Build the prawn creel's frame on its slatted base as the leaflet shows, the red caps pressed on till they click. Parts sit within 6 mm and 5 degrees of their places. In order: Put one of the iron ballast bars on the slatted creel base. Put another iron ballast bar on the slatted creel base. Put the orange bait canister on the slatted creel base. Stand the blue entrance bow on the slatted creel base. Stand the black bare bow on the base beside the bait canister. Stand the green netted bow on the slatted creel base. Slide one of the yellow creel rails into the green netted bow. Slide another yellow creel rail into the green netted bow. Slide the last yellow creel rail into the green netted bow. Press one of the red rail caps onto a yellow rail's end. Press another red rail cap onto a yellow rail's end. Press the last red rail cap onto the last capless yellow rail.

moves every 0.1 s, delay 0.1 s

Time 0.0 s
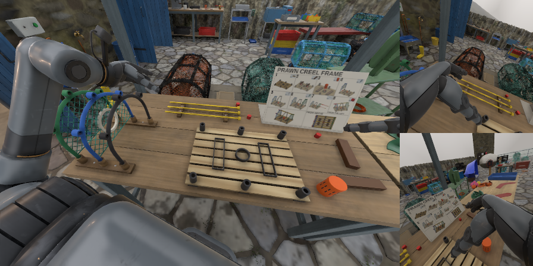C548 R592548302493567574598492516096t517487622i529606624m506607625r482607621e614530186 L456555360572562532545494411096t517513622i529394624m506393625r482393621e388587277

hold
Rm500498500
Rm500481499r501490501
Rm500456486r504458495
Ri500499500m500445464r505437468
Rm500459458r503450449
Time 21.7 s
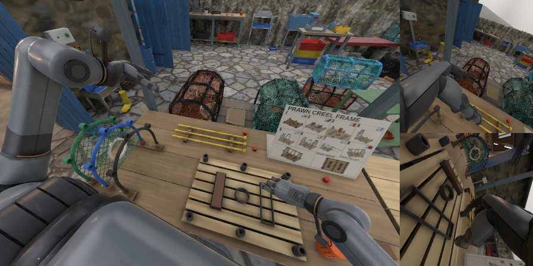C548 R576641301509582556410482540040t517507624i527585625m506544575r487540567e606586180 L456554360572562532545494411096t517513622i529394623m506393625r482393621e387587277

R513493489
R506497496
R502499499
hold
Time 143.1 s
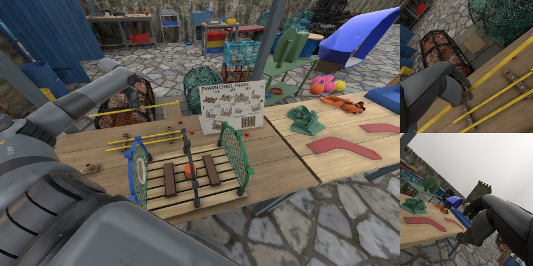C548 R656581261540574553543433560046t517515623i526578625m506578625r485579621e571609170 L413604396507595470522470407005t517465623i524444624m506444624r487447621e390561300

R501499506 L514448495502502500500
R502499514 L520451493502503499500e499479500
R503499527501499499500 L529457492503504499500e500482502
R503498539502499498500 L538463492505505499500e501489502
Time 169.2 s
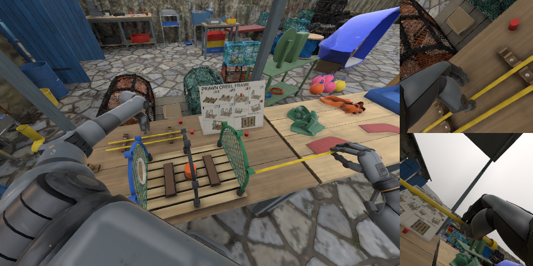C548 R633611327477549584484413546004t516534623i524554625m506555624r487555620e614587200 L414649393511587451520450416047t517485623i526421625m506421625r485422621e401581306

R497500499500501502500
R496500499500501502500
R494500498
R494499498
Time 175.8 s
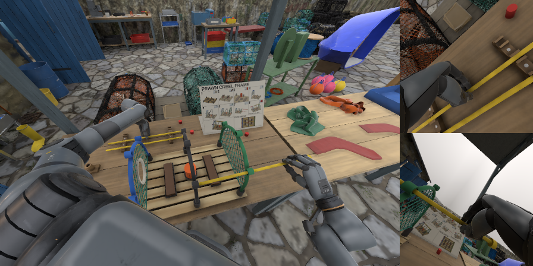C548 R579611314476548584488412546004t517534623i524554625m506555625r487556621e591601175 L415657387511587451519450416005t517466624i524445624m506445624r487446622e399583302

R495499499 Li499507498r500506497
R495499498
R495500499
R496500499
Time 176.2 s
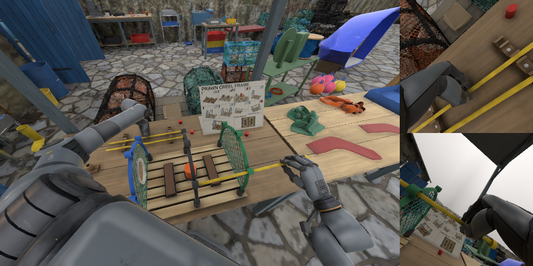C548 R576611313476548584488412546004t517534623i524554625m506555625r487556621e589602175 L415657387511587451519450416005t517466624i524445624m506445624r487446621e399583302

R498500499
hold
hold
R500499499t503515495i499490496m500496498r500498499
Rt501505499i500497499m500499500r500499500
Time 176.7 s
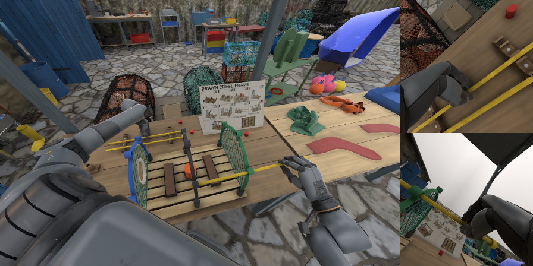C548 R576611313476548584488412546004t517534623i524554625m506555625r487556621e589602174 L415657387512587451519450416005t517466624i524445624m506445624r487446621e399583302

Rt500499500i500501500m500501500r500501500
Rt500499500i500501500r500502500
Rt500499500i500502500m500502500r500503500
R501499499t500499500i500502500m500503500r500503500
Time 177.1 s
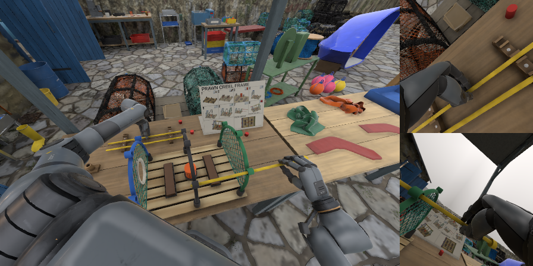C548 R576611313476548584488412546008t516532624i524556625m506556625r487557621e589602174 L415657387512587451519450416005t517466624i524445624m506445624r487446621e399583302

R505497496t500495500i501507500m500507500r499506500
R511496493t501489499i501513499m500512499r499511500
R521496492499499501500t501485500i502516500m500515500r499512500
R531497493499497501500t500486500i501516500m500515500r499513500 L500499500
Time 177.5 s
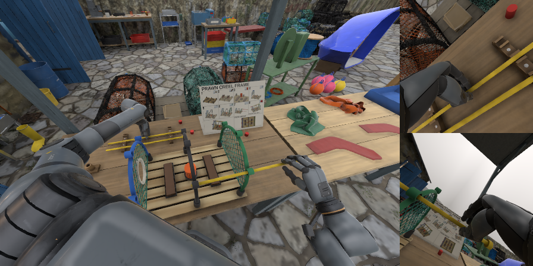C548 R579610311476548584488412547025t517524623i525566625m506566624r486566621e592598172 L415657387512587451519450416005t517466624i524445624m506445624r487446621e400583302

R541504498499495502500t500493500i501510500r499510500 L500494500
R548510504499494504500 L500485500
R551512506498493504500r500503500 L501471500
R549513508498493504500 L501459499
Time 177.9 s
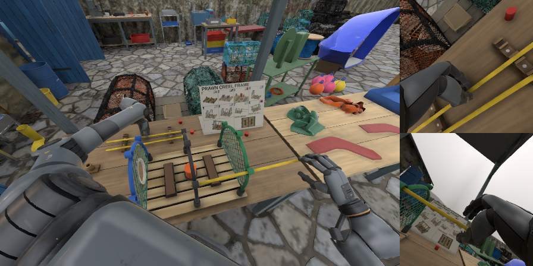C548 R595611310468548582488413547047t517515623i526578625m506578625r485577621e602590176 L415654387512587451519450415005t517466624i524444625m506445624r487447621e398582302

R535513513499494504500 L501451498
R518514517499495503500 L500448497i499511496r500502499
R498511513499496502500 L500447497
R483506505499496502500 L500447497
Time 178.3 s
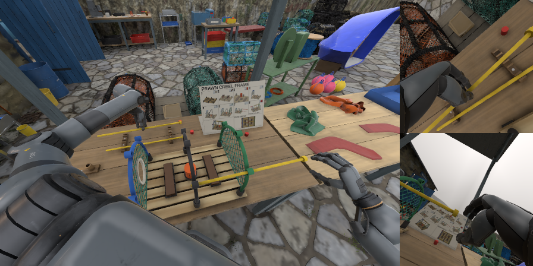C548 R610618316457548577488413547048t517514623i526579625m506579625r485578621e611587191 L415631386511587452520451415004t518465624i524443625m506445624r487449620e392571300

R474502498499496502500 L500446496e493475499
R470500494499495503500 L501446496e495474501
R465500492499493504500 L503446497
R461501491499491504500 L507448497500501500500
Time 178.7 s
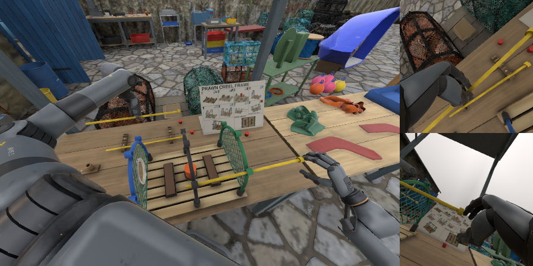C548 R600619316451547573488413548048t517514623i526579625m506579625r485578621e611588190 L416611385512587452520450415004t518465624i524443625m506445624r487449620e390563300

R460501491499491505500 L512450497502502500500t500481493m500506497r500501500
R460500492499491505500 L519451496503502499500
R460500491499491505500 L527456494504503499500
R461500491499491505500 L535462494506505499500
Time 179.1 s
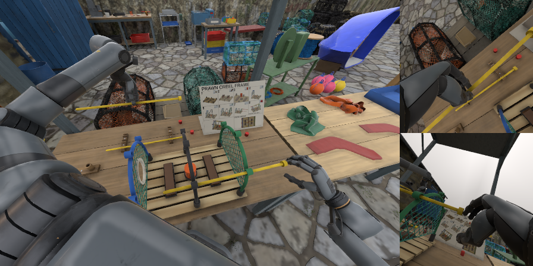C548 R582619311438544565488413548048t517514623i526579625m506579625r485578621e610588189 L421589383511588454518453414004t518465623i524443625m506445624r487449620e390555300

R466500493499493504500 L543470494508506499500
R472500494499495503500 L547478494509506499500
R476500494499496502500 L550485494509507498500
R479500495500496502500 L552491493510508498500
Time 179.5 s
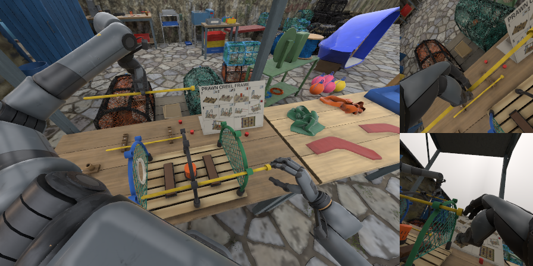C548 R566619308429541557488413548048t517514623i526579625m506579625r485578621e609590189 L439575381508593464510463408004t517465623i524443625m506445624r487448620e391553303

R480500496500497502500 L553495493510508498500
R481500496499497501500 L553497494510507498500
R484500496499497501500 L552498495510507498500
R487500497500498501500 L552498494510508498500
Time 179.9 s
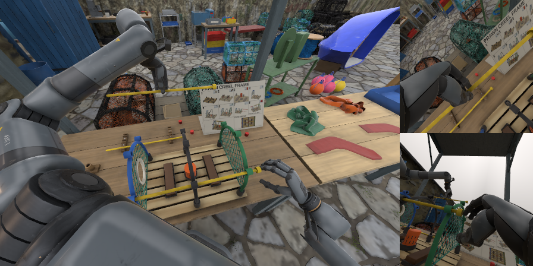C548 R557619306426540554488413548048t517514623i526579625m506579625r485578621e608592189 L462573379506597478498478403004t517465623i524443625m506445624r487448620e396555308

R493500498 L553498494510508498500
R499500500 L553498494510507498500
R506498502 L553498493510507498500
R513495503 L552498493510507499500
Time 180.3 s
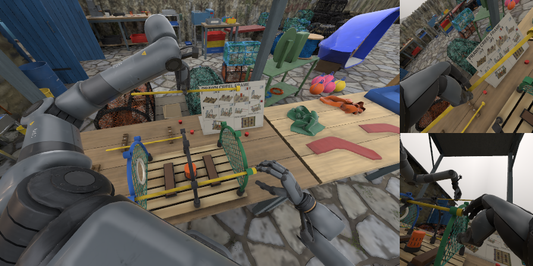C548 R554619305424539552488413548048t517514623i526579625m506579625r485578621e607592190 L488572377506600494485495401004t517465623i524443625m506445624r487448620e407561319

R518484505500505498500 L552498493511508499500
R519473507500510497500 L552498494510508498500
R513463506500514496500 L552498493510507498500
R507456505500517494500 L551498493510507498500
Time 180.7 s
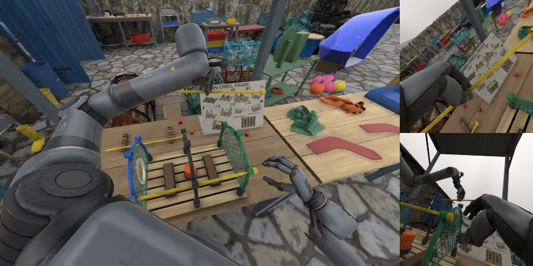C548 R561610308431542559490413549048t517514623i526579625m506579625r485578621e607588184 L511571374508599508474510404004t517465623i524443625m506445624r487448620e422564327

R504454505500518494500 L551498493510508498500t499482493e532502512
R503454505500518494500 L551498494511508498500e532502510
R504456507500518494500 L552499494511507498500e536501509
R506459509500518494500 L551499494510507498500
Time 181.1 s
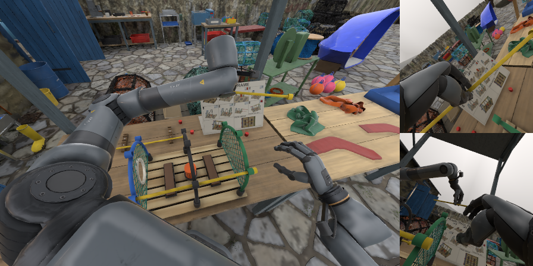C548 R564590311453547575495414552048t517514623i526579625m506579625r485578621e599593176 L534570372511597523464526410004t517465623i524443625m506445624r487448621e437565332

R507464512500518494500 L548499495509507498500
R507468517500518494500e485530525 L543499496509507498500
R509475523501518494500e492527536 L531499497507505499500
R511480528501518494500 L518500499504503499500
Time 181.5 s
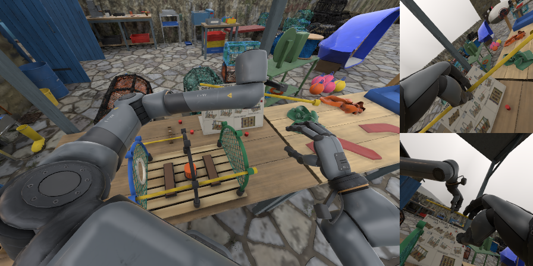C548 R568577316476551583501415552048t517514623i526579625m506579625r485578621e593603182 L553570371515593534456537418004t517465623i524443625m506445624r487448621e448565333

R512485532500518494500 L508500500
R512489534500518494500
R512491536500518494500
R512491536500518494500
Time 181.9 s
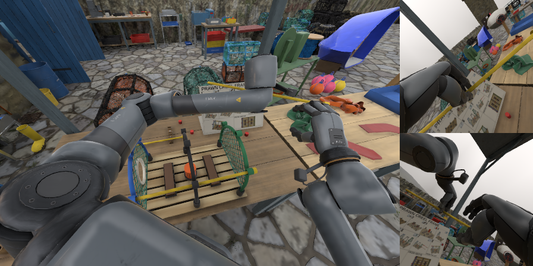C548 R575569332508551586509414550048t517514623i526579625m506579625r485578621e588616209 L558570370517592537455540421004t517465623i524443625m506445624r487448621e452565333

R512492534500517494500
R511493531500515495500e489501544
R508494523500511496500
R505496513500507498500
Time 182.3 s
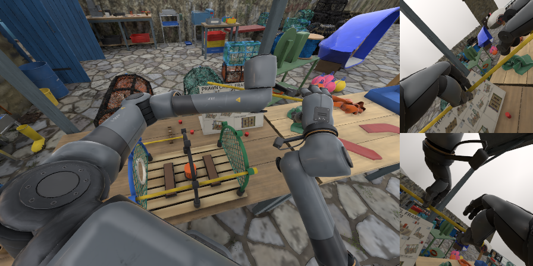C548 R581565346532549581514413548048t517514623i526579625m506579625r485578621e583617228 L558570370517592537455540420004t517465623i524443625m506445624r487448621e452565333

R502498505500504499500
hold
hold
hold
